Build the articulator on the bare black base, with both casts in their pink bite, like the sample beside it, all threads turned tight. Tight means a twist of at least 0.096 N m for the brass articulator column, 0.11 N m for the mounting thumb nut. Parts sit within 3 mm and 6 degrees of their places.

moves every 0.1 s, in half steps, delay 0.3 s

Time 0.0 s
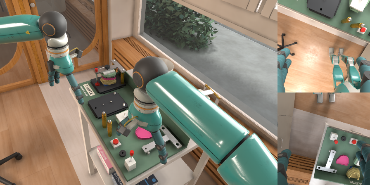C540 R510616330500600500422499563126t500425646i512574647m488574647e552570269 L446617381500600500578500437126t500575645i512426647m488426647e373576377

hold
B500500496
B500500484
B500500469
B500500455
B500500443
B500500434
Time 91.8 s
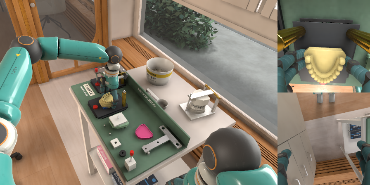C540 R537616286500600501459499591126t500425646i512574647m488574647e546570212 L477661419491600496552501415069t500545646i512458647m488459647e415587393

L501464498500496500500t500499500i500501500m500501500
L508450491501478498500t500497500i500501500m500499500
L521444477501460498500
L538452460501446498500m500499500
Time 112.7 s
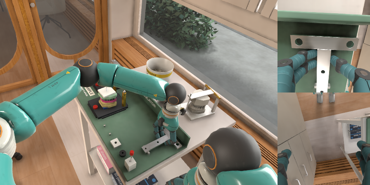C540 R537616286500600501459499591126t500425646i512574647m488574647e546570212 L536663369499600499554500416022t500520645i512480646m488480646e464599383

L495478504
L488456512
L467442531
L444440550
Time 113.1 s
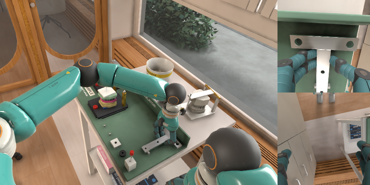C540 R537616286500600501459499591126t500425646i512574647m488574647e546570212 L536663369499600499554500416021t500518645i512481646m488481646e464599383

L427442570
L417448579
L413456583
L413458583e411466516
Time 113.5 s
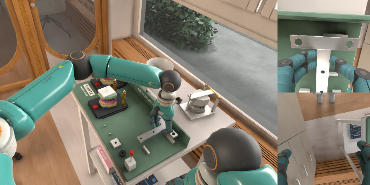C540 R537616286500600501459499591126t500425646i512574647m488574647e546570212 L530652375499600500554500416021t500518645i512481646m488481646e456593387

L412460584
L412462584
L410466583
L413468583
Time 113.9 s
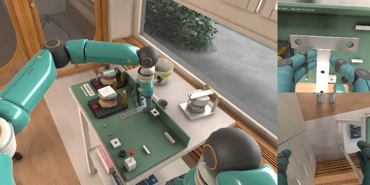C540 R537616286500600501459499591126t500425646i512574647m488574647e546570212 L511642393499600499554500416021t500518645i512481646m488481646e436586392

L422478575
L435490561
L459506541
L479518520
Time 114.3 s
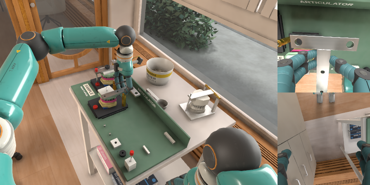C540 R537616286500600501459499591126t500425646i512574647m488574647e546570212 L492635411499600499554500416021t500518645i512481646m488481646e420582393

L493514508
hold
hold
hold
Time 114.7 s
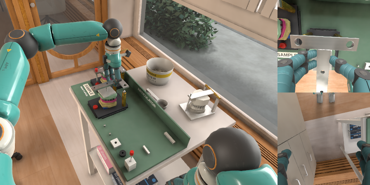C540 R537616286500600501459499591126t500425646i512574647m488574647e546570212 L482635421499600499554500416021t500518645i512481646m488481646e413581392

L499508497500502500500
L499514497
L498510499
hold
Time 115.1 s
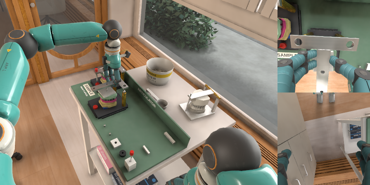C540 R537616286500600501459499591126t500425646i512574647m488574647e546570212 L481636421499600499553500415021t500518645i512481646m488481646e413581392

L500500500
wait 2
L501504503
L501506503
L500508500
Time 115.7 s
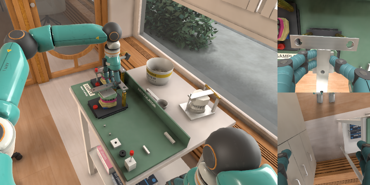C540 R537616286500600501459499591126t500425646i512574647m488574647e546570212 L481638421499600499553500415021t500518645i512481646m488481646e413582392

L500508500
L500508500
L500510500
L500512500
